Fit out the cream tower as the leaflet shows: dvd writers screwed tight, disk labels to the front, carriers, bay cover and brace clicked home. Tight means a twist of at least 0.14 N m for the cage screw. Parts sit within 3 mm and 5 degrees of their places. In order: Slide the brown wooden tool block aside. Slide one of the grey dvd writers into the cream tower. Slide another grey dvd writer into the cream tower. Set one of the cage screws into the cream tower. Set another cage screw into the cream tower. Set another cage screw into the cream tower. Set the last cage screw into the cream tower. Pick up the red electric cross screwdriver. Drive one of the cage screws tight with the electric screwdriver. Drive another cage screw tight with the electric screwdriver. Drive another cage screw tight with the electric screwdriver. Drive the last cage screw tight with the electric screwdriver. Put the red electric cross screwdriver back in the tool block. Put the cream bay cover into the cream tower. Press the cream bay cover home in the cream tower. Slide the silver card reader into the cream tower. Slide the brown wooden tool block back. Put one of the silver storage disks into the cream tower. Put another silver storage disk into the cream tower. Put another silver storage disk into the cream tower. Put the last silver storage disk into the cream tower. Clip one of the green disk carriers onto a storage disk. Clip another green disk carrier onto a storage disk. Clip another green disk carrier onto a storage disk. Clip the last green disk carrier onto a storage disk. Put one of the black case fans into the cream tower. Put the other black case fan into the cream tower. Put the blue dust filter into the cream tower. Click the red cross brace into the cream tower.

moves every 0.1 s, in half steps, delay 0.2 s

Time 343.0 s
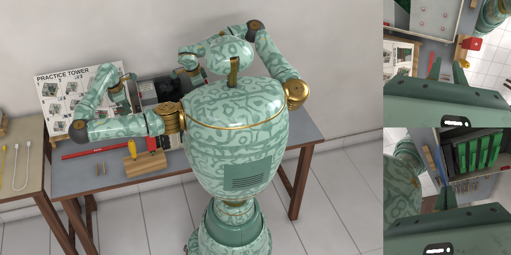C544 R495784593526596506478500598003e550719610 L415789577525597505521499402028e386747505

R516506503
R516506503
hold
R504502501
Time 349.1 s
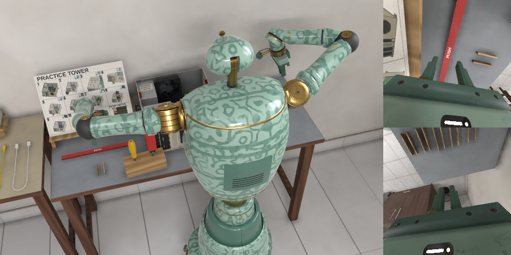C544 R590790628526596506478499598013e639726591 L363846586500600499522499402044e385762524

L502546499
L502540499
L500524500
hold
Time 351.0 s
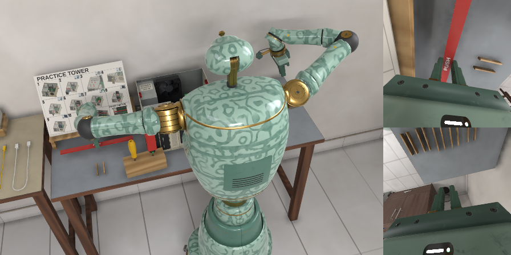C544 R590790628526596506478499598013e639726591 L365850586500600499522499402021e385762525

L518394511
L519394513
L521396514
L524396515
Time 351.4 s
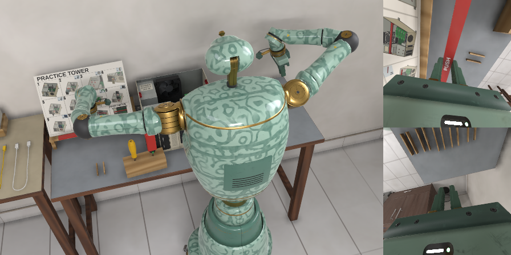C544 R590790628526596506478499598013e639726591 L369827588500600499522499402021e385756520

L532400521
L543408528
L559424539
L571440548e502486552
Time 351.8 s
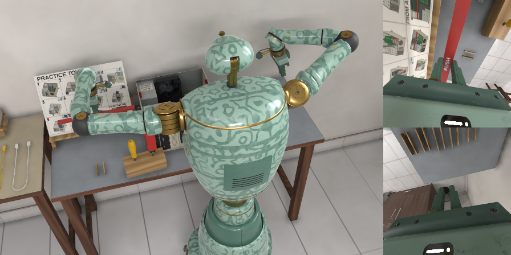C544 R590790628526596506478499598013e639726591 L373807591500600499522499402021e384752521

L581460553
L586474556
L589488559
L589494559
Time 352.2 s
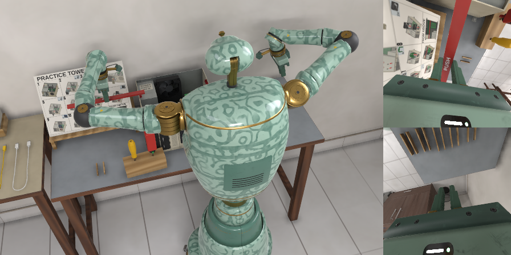C544 R590790628526596506478499598013e639726591 L389792602500600499522499402021e385750531

L589498559
L589498559
L589498559
L589498559
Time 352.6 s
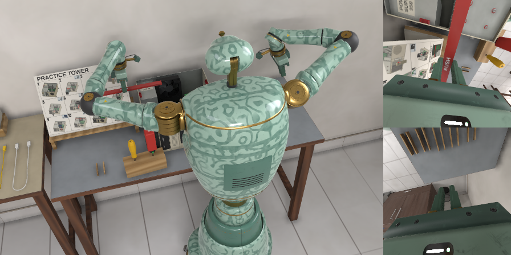C544 R590790628526596506478499598013e639726591 L406790613500600499522499402021e389749547

L587500560
L587504558503502501500
L587512558
L586522556
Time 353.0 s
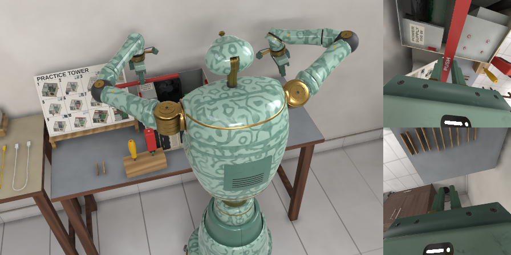C544 R590790628526596506478499598013e639726591 L428791628500600498522498402021e398748564

L581536553
L575548549
L565562544
L555572539
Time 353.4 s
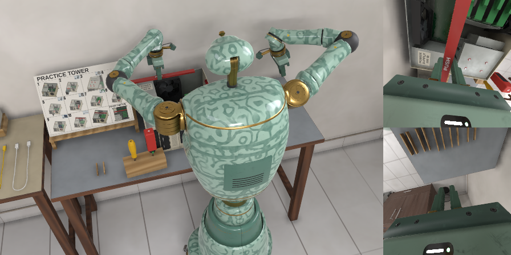C544 R590790628526596506478499598013e639726591 L446796640500600498521499402021e410750578

L535570524
L516558510
L503534501
hold
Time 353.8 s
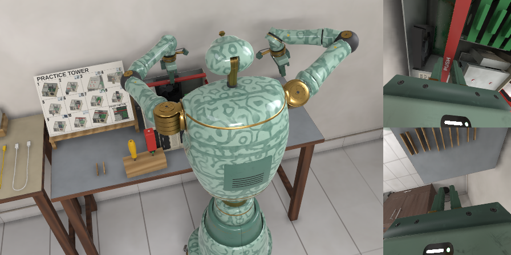C544 R590790628526596506478499598013e639726591 L459810648500600499521499402021e421758586

hold
hold
hold
hold
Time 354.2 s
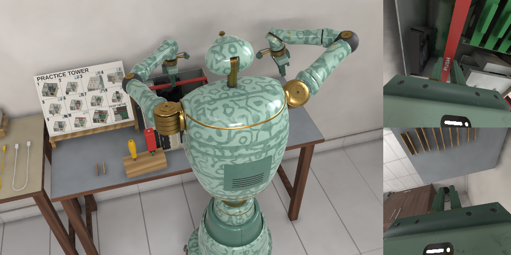C544 R590790628526596506478499598013e639726591 L459815648500600499521499402021e422761586

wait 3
L504504501501500496500
L508508499501500491500
L506512498
L501512497
L499510498499500503500
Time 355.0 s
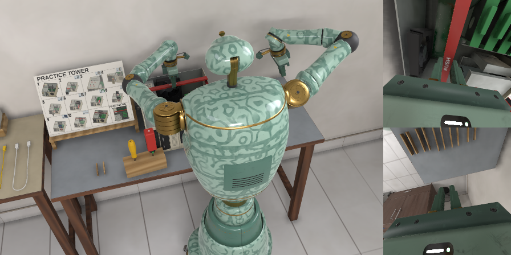C544 R590790628526596506478499598013e639726591 L460816648503600500521499402021e422762586

L497510499497500505500
L500510500499500504500
L500510500
hold
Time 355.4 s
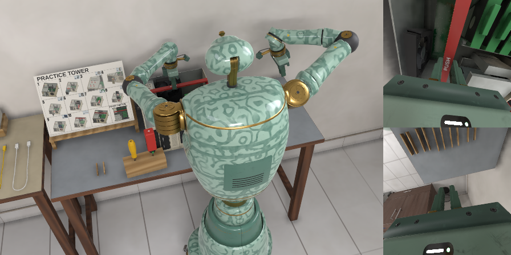C544 R590790628526596506478499598013e639726591 L460818648502600499521498402021e422764586

hold
hold
L500510500
L500516500
L500524500
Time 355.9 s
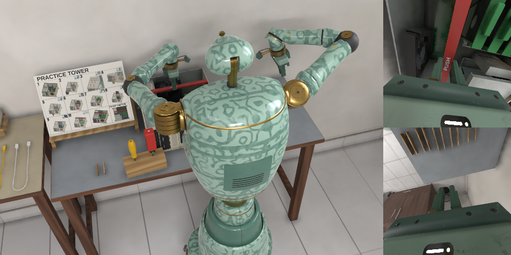C544 R590790628526596506478499598013e639726591 L460820648501600499521499402021e423764586

L500530500
L500530500
L500528500
L500520500
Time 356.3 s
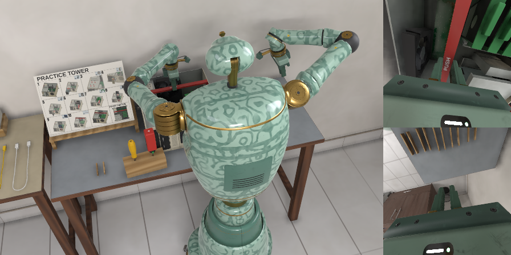C544 R590790627526596507478499598013e639726591 L460820648501600500521499402021e423764586

L500510500
L500502500
L500492500
hold
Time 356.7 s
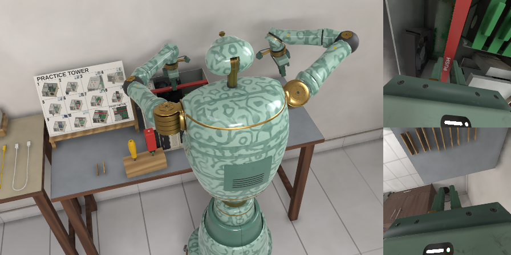C544 R590790628526596506478499598013e639726591 L460820648501600499521499402021e423764586

hold
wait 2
L500494500
L500500500500500500515
hold
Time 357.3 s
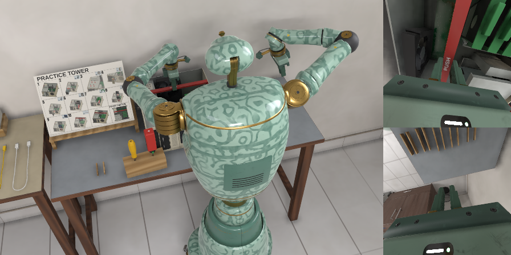C544 R590790628526596506478499598013e639726591 L460820648501600499521499402021e422764586

hold
hold
L500494500
L502470499
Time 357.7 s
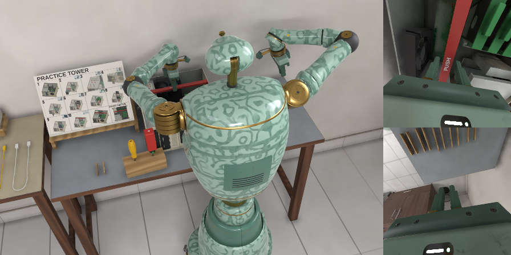C544 R590790628526596506478499598013e639726591 L460820648501600499521499402036e422764586

L503442495
L504422475
L508414455
L512418441
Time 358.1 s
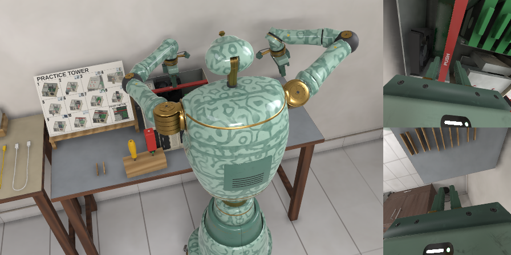C544 R590790628526596506478499598013e639726591 L460811647501600499521499402036e422761586

L515424436
L513440443
L509456457
L505478477
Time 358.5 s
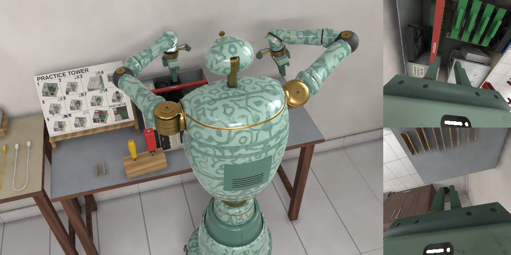C544 R590790628526596506478499598013e639726591 L463794635501600500521500402036e415749582

hold
hold
hold
L499498498
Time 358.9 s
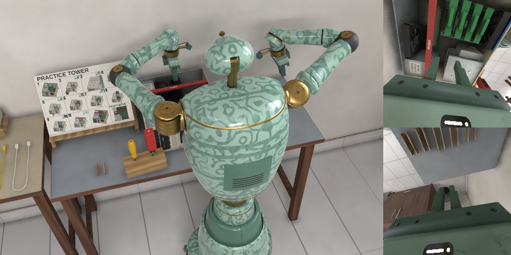C544 R590790628526596506478499598013e639726591 L464790631501600499521499402036e413745580

hold
hold
hold
hold
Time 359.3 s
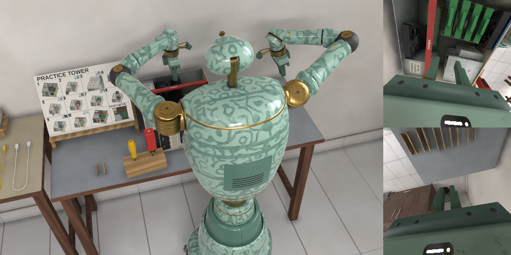C544 R590790628526596506478499598013e639726591 L463790631501600499521499402036e413745580

hold
hold
hold
hold
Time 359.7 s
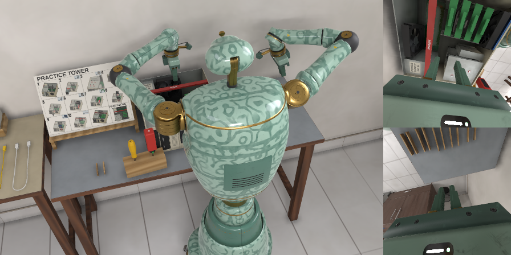C544 R590790628526596506478499598013e639726591 L463790631501600499521499402036e413745580

done
